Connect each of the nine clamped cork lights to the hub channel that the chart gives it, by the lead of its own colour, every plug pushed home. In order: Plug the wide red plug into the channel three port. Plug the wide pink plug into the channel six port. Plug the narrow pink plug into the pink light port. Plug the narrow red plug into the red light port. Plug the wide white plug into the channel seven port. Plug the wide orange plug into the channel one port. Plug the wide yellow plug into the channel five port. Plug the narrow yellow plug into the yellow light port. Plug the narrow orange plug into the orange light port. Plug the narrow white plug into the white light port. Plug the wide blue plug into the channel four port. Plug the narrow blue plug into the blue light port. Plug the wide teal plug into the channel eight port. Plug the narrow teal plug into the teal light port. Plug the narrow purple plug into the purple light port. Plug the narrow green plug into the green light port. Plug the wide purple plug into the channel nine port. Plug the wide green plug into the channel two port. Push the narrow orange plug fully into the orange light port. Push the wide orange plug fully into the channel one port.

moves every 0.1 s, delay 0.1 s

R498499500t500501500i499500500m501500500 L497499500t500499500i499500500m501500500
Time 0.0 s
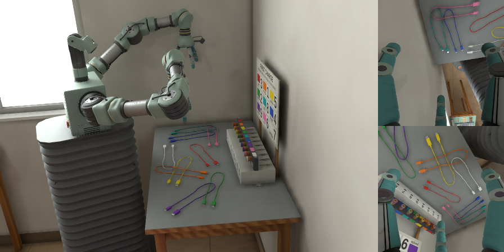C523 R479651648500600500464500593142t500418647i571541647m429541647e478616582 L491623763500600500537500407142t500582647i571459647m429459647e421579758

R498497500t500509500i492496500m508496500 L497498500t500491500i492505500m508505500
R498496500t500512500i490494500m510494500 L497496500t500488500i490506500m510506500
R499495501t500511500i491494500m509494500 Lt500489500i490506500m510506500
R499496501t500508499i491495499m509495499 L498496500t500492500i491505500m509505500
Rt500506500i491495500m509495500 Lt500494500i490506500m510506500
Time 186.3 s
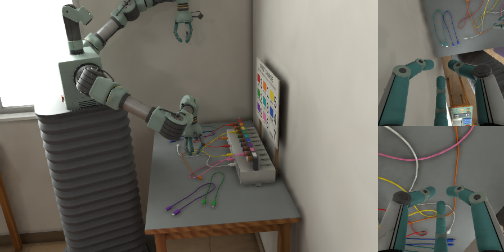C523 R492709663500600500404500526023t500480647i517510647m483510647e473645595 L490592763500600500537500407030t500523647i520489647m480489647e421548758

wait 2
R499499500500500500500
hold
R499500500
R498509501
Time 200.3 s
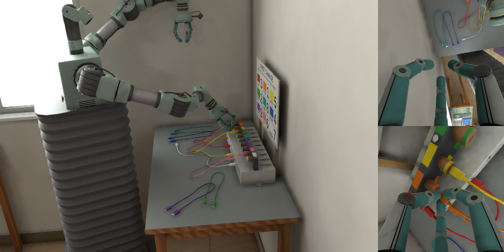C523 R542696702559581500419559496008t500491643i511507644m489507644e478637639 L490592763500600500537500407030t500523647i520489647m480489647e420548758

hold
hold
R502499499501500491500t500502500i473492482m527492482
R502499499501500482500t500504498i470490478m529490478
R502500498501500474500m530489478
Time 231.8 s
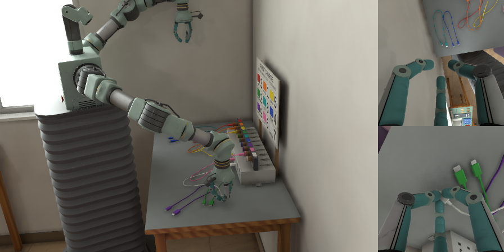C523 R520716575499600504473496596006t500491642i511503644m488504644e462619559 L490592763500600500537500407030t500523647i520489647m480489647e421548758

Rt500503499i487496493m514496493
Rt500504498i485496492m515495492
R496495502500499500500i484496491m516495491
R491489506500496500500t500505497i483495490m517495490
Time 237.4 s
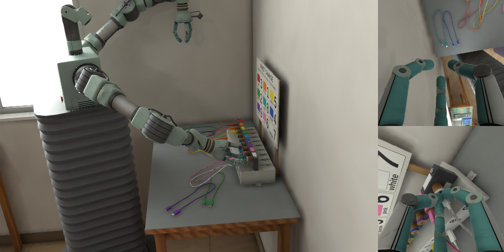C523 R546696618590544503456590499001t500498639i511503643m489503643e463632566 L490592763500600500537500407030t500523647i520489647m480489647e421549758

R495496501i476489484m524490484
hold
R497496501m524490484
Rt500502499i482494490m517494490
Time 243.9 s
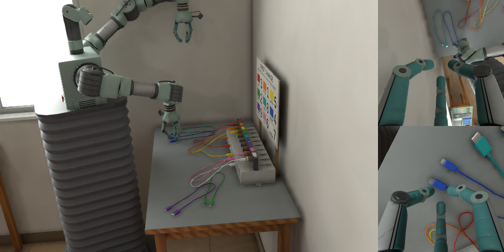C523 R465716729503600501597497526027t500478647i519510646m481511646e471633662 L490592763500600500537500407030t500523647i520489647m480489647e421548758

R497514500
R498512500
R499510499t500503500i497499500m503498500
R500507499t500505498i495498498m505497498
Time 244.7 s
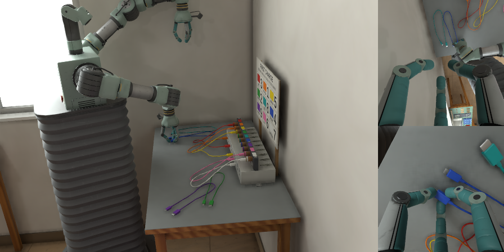C523 R464721729502600501597498526018t500482645i514508645m486508645e469637664 L490592763500600500537500407030t500523647i520489647m480489647e421548758

R502494499t500507498i492496496m508496496
R501489498t500508497i491496496m509495496
R500484498t500507497i490495495m510495495
R499482498t500506497i488495494m512495494
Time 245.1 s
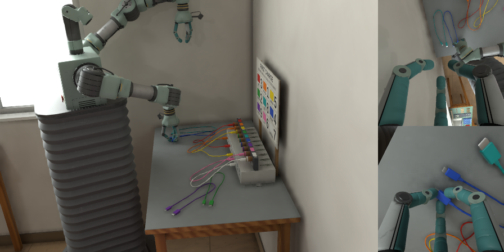C523 R465719729503600501597497526013t500487643i514506644m486506644e470635663 L490592764500600500537500407030t500523647i520489647m480489647e421548758

R499482499t500504498i488495494m512495494
Rt500504498i487495493m513495493
R499492499t500504498i486495492m514495492
Rt500505498i485495492m515495492
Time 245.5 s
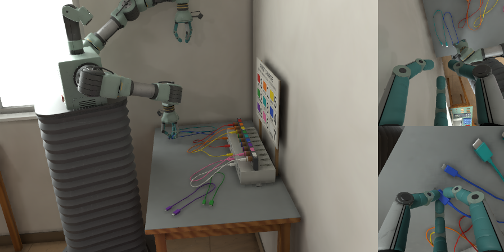C523 R464715729503600501597497526010t500490642i513505644m486505644e471632663 L490592763500600500537500407030t500523647i520489647m480489647e420548758

Rt500506497i484494491m516494491
Rt500507497m517494491
Rt500507496i483494490
R499498497
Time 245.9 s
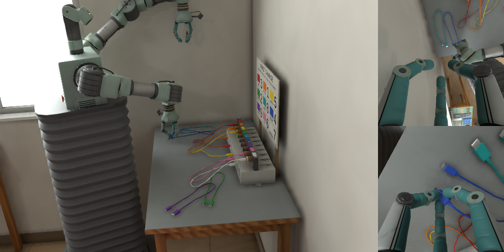C523 R464714730503600501597497526009t500490643i513505644m487505644e471632663 L490592763500600500537500407030t500523647i520489647m480489647e421548758

R498495491500496500500
R496491483500491500500
R495487475500482500500
R494485469500473500500
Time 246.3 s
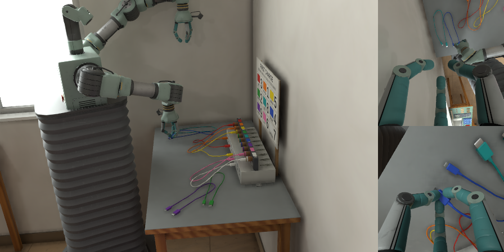C523 R464713727503600501595497531009t500490642i513505644m487505644e474631659 L490592764500600500537500407030t500523647i520489647m480489647e421548758

R494485465500465500500
R495485464500459500500m517494490
R497486465500457500500i483495491
R498488465500456500500
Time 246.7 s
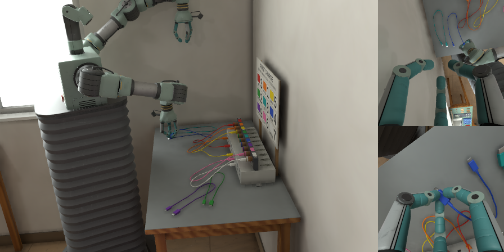C523 R462709717502600502577497563009t500490642i513505644m487505644e479628649 L490592763500600500537500407030t500523647i520489647m480489647e421548758

R500489463500455500500
R502490460500455500500
R505491457500455499500
R507493456499456499500
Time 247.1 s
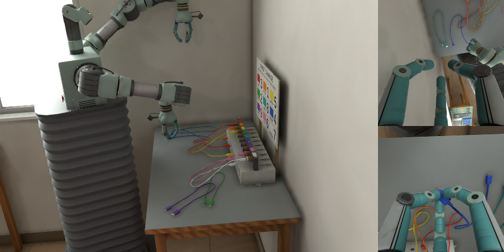C523 R462706705501600504539496592009t500490642i513505644m487505644e483627637 L490592763500600500537500407030t500523647i520489647m480489647e421548758

R510495456498456500500
R512496458496456500500
R515498459493457499500m517495491e503498470
R517499460491457498500
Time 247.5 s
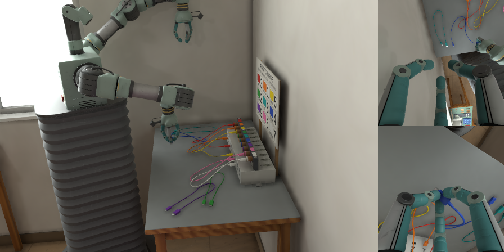C523 R466704692500600502492498600009t500490642i513505644m487505644e484626625 L490592763500600500537500407030t500523647i520489647m480489647e421548758

R520502462488457495500
R521503464487458494500
R522504468486458491500
R522505472486459489500
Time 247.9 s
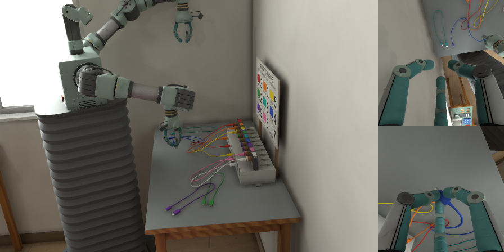C523 R472705679506599491449511585009t500490642i513505644m487505644e485624620 L490592763500600500537500407030t500523647i520489647m480489647e421548758

R522506476486460486500
R523507478487460484500i483496490
R523509480488461482500
R523511480490461481500i483496491
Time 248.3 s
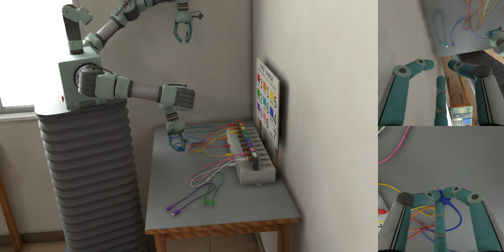C523 R480707671526595484421531552009t500490642i513505644m487505644e485625619 L490592763500600500537500407030t500523647i520489647m480489647e421548758

R522514482493463481500m518495490
R521516484495466482500
R518520489497474486500t500504498
R514523493498483490500i482496491
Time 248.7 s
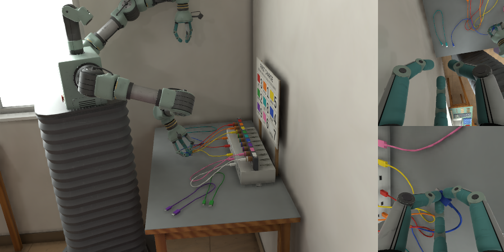C523 R488712666549586492415550516008t500492642i513505644m487504644e483630613 L490592763500600500537500407030t500523647i520489647m480489647e421548758

R509523497499491495500m518496490
R505520499t500503498i487496493m513496493
R502512500t500501499i495499498m505499498
Rt500499500i501500500m499500500
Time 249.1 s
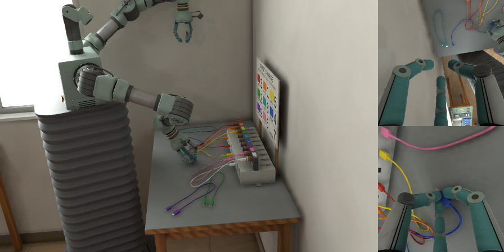C523 R492720665555583496417555505009t500491642i513505644m486504644e481634612 L490592763500600500537500407030t500523647i520489647m480489647e421548758

R499501500t500498500i502501500m498502500
Rt500497500i503502500m498502500
Rt500497500m498502500
hold
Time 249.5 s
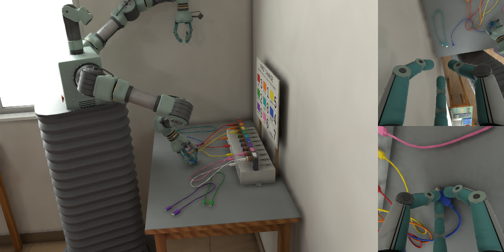C523 R492720665555583496417555506014t500489642i516506644m484505644e481635612 L490592763500600500537500407030t500523647i520489647m480489647e421548758

hold
hold
hold
hold
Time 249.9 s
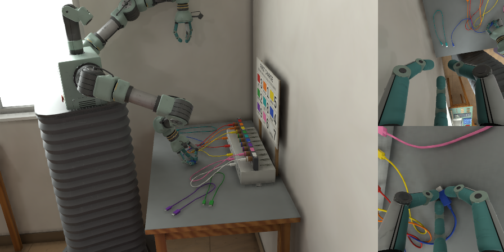C523 R492720665555583496417555506016t500488642i517507644m483506644e481635612 L490592763500600500537500407030t500523647i520489647m480489647e421548758

hold
R499499501
hold
hold
hold
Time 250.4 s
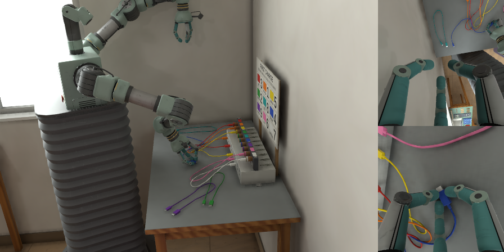C523 R492720665555583496417555506016t500488642i517507644m483506644e481635612 L490592763500600500537500407030t500523647i520489647m480489647e421548758

hold
R497497501499504495500t500498500i501502500m499501500
R495496502499509490500
R493495503498514485500t500497501m499501500
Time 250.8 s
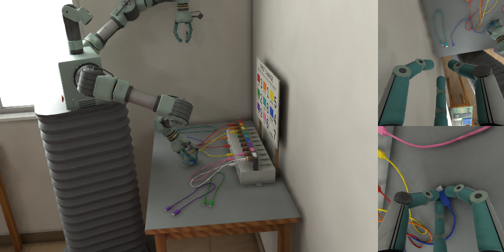C523 R492720665557582495418557507018t500487642i517507644m482506644e481636614 L490592763500600500537500407030t500523647i520489647m480489647e421548758

R493496504497517482500t500494503i501502502m499503502
R493497504496517481500t500493504i502503502m498504502
R493499504497516483500t500493504i503504502m498504502
R494499503498511488500t500495502i501502501
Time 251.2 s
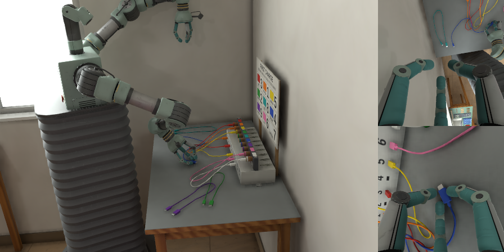C523 R490719666569570481432571518025t500480645i519510645m481509646e477645624 L490592763500600500537500407030t500523647i520489647m480489647e421548758

Ri501501501
R498499501
hold
hold
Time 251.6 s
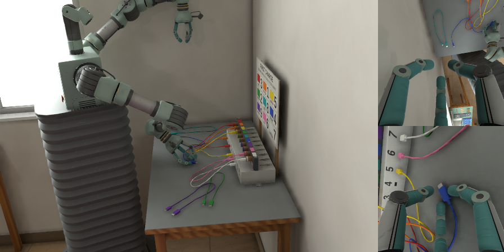C523 R490719667572564475439576522030t500477646i520511646m480511646e475647627 L490592763500600500537500407030t500523647i520489647m480489647e421548758

hold
R500500499500507500500i500502501
R500501500499515500500
R500502500499521500500m500501500
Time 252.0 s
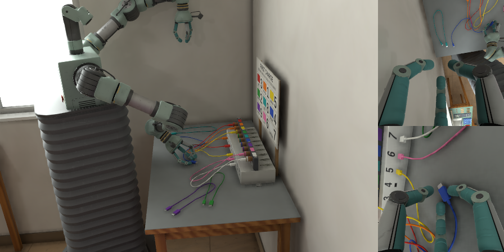C523 R490719666571564471441577525029t500477646i520510646m480510646e475648628 L490592763500600500537500407030t500523647i520489647m480489647e421548758

R500503501499523500500i501503501m500502501
R500504500500518500500
R499505500t500504500i496501501m502501501
Ri495501500m503501501
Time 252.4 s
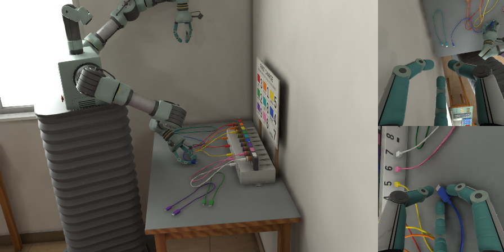C523 R490720667564564457447577536026t500477646i520507646m482508645e473649634 L490592763500600500537500407030t500523647i520489647m480489647e421548758

R499504498t500504500i494502500m503501501
Rt500504500i494502500m504502501
Rt500504500i495502500m504502501
Rt500504500i495502501m504502501
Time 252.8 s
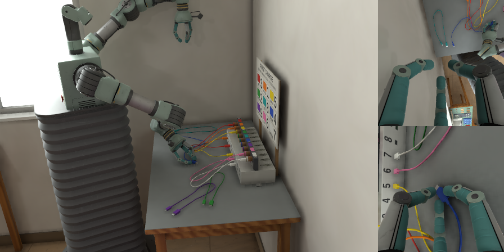C523 R490720667563564456447577537016t500483646i515504646m485504645e473649634 L490592763500600500537500407030t500523647i520489647m480489647e421548758

Rt500504500i500505501m499505501
Rt500504500
Rt500504500
Rt500505500
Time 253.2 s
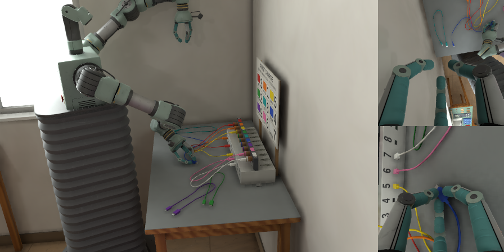C523 R490720667563564456448577537013t500488646i515503645m485504645e473649634 L490592763500600500537500407030t500523647i520489647m480489647e421548758

Rt500505500
Rt500505500
Rt500505500
Rt500501499i497503500m502503500
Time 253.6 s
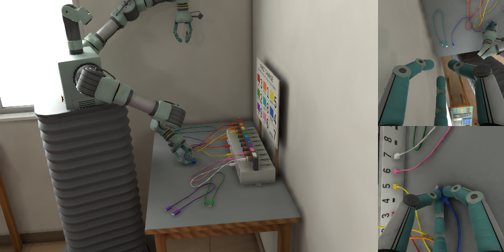C523 R490720667563564456448577537009t500493647i515504645m485504645e473649634 L490592763500600500537500407030t500523647i520489647m480489647e421548758

Rt500505496i491499496m508500497
Rt500509494i485496493m514496494
R499500498t500511494i484495492m516495493
R499495498t500508495m515496493
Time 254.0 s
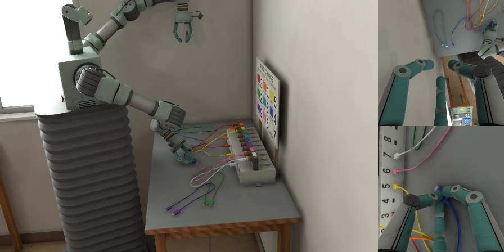C523 R490721667563564456448577537005t500496644i513503645m486503644e473649634 L490592763500600500537500407030t500523647i520489647m480489647e421548758

R498488498
R499479498t500507496i484496492m515496492
R499474499t500505498e512478504
R499478499m516495492e510480505
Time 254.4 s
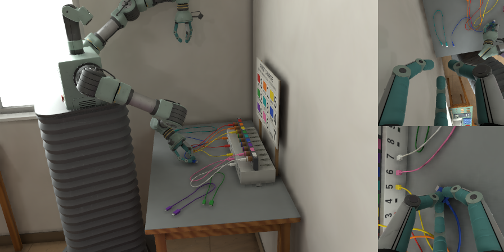C523 R490716666563564456447577537004t500498643i513504645m486504645e475645634 L490592763500600500537500407030t500523647i520489647m480489647e421548758

Rt500504498i483495491
R498493500t500506497i486495493m513496494
hold
hold
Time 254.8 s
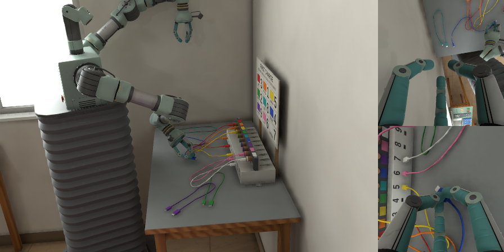C523 R490713666563564456447577537001t500500643i512503645m488503644e477642635 L490592763500600500537500407030t500523647i520489647m480489647e421548758

Ri486495492
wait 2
Rt500500499i492499496m507500497
Rt500495502i498502500m501503500
hold
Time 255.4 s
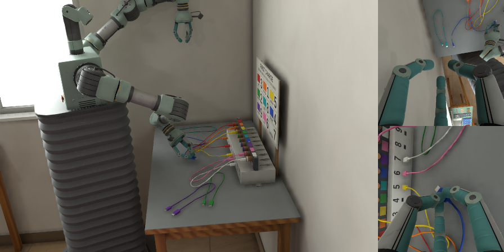C523 R490713666563564456447577537001t500499643i512504645m488503645e477642636 L490592763500600500537500407030t500523647i520489647m480489647e421548758

hold
hold
Rt500504498i492497496m508497497
Rt500509495i486493492m513494493
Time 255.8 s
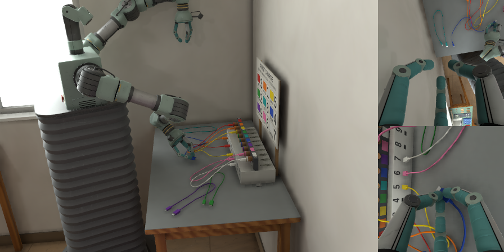C523 R490713666563564456447577537005t500495645i512505646m487506645e477642636 L490592763500600500537500407030t500523647i520489647m480489647e421548758

Rt500509495i486493491m514494492
Rt500504498i490496494m510497495
Rt500496502i498501499m501502500
hold
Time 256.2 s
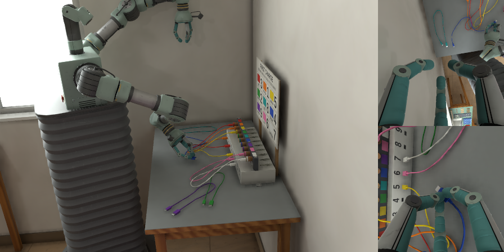C523 R490713666563564456447577537002t500498643i512504645m488504645e477642636 L490592763500600500537500407030t500523647i520489647m480489647e421548758

Rt500497501
Rt500501499i495499498m505499498
Rt500507496i489495494m511495494
Rt500509495i486493492m514493492
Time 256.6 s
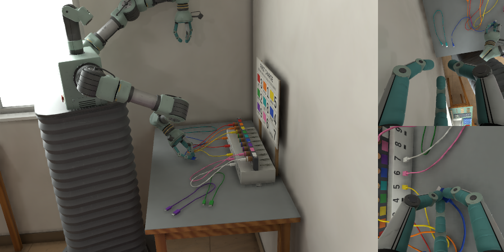C523 R490713666563564456447577537004t500496644i512505645m488506645e477642636 L490592763500600500537500407030t500523647i520489647m480489647e421548758

Rm514494492
Rt500500501i494499497m506500497
Rt500496502i498502500m501503500
hold
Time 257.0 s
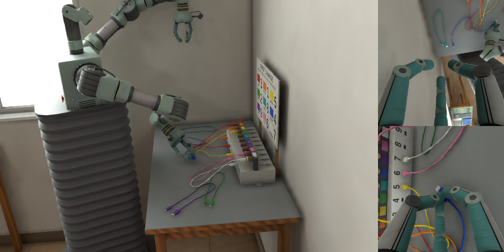C523 R490713666563564456447577537003t500498644i512504645m488504645e477642636 L490592763500600500537500407030t500523647i520489647m480489647e421548758

Rt500498501
Rt500502499i495498497m505499498
Rt500507496i489494493m511495494
Rt500509494i486492491m514493492
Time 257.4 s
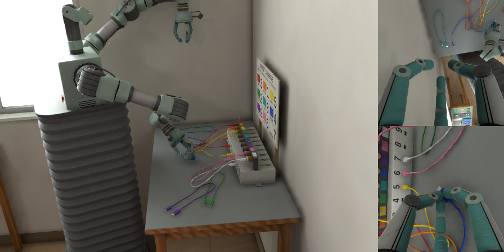C523 R490713666563564456447577537004t500496645i511506645m487506645e477642636 L490592763500600500537500407030t500523647i520489647m480489647e421548758

Rt500508495
Rt500500501i494499497m506499497
Rt500496503i498502500m501502500
Rt500496502
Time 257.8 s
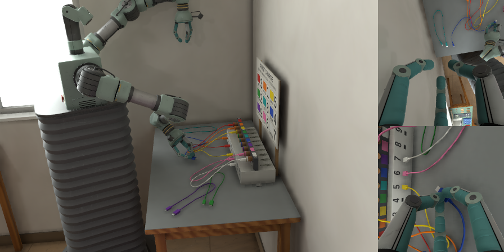C523 R490713666563564456447577537002t500498644i512504645m488504645e477642636 L490592763500600500537500407030t500523647i520489647m480489647e421548758

hold
Rt500501499i495499498m504499498
Rt500506496i490495494m510495494
Rt500509495i486493492m514493492
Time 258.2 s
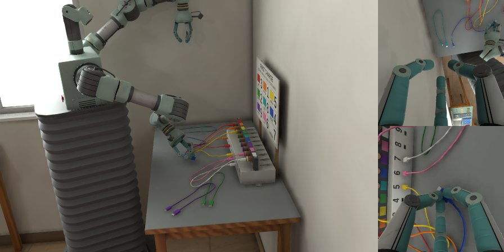C523 R490713666563564456447577537005t500496645i512506645m487506645e477642636 L490592763500600500537500407030t500523647i520489647m480489647e421548758

hold
Rt500501500i493498497m507499498
Rt500496502i498501499m501503500
hold
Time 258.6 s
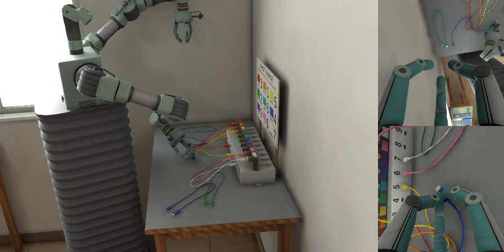C523 R490713666563564456447577537002t500498644i512505645m488504645e477642636 L490592763500600500537500407030t500523647i520489647m480489647e421548758

hold
Rt500501499i495499498m504499498
Rt500506497i490495495m510495495
Rt500509495i486493492m514493492
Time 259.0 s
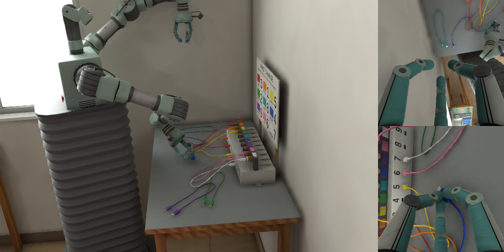C523 R490713666563564456447577537005t500496644i511506645m487506645e477642636 L490592763500600500537500407030t500523647i520489647m480489647e421548758

hold
Rt500501500i493498497m507499498
Rt500496502i498501500m502503500
hold
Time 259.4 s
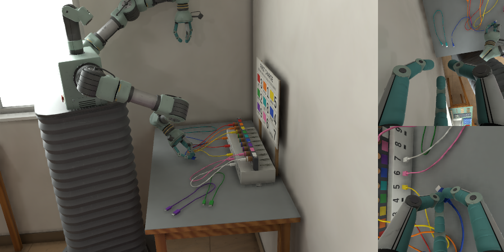C523 R490713666563564456447577537002t500498644i511505645m487504645e477642636 L490592763500600500537500407030t500523647i520489647m480489647e421548758

hold
Rt500501499i495498497m504500498
Rt500506497i489495494m510496495
Rt500509495i486493491m514493492
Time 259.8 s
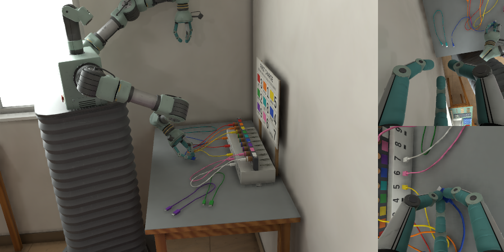C523 R490713666563564456447577537004t500497644i511505645m487506645e477642636 L490592763500600500537500407030t500523647i520489647m480489647e421548758

hold
Rt500504498i489496494m511496495
Rt500497501i497501499m502502499
Rt500496502i498501500m502503500
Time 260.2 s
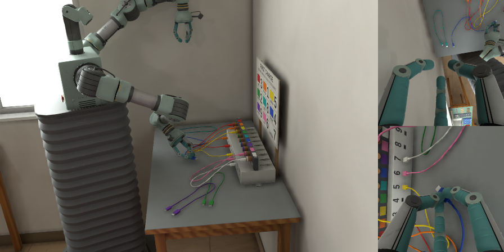C523 R490713666563564456447577537002t500499643i511505645m487504645e477642636 L490592763500600500537500407030t500523647i520489647m480489647e421548758

hold
hold
Rt500504498i492496496m507497496
Rt500509495i487493492m513494493
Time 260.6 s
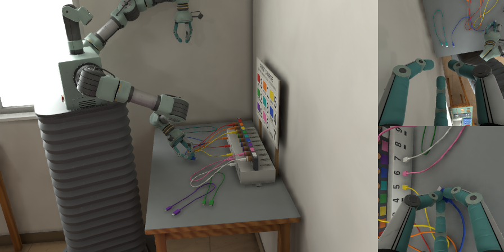C523 R490713666563564456447577537005t500495645i512506646m488506645e477642636 L490592763500600500537500407030t500523647i520489647m480489647e421548758

Rt500509495i486493491m514493492
Rt500504498i489495494m511496495
R499500499t500497502i497501499m502502500
R499504499t500496502i498501499m501502500
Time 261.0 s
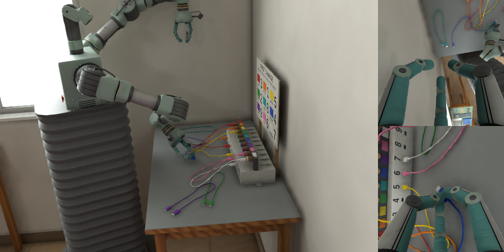C523 R490713666563564456447577537002t500499643i512504645m488504645e477642636 L490592763500600500537500407030t500523647i520489647m480489647e421548758

R499507499
R499508500t500495501i498501500m502501500
R499507500t500488502i504503501m497503501
Rt500481501i509506501m492506501
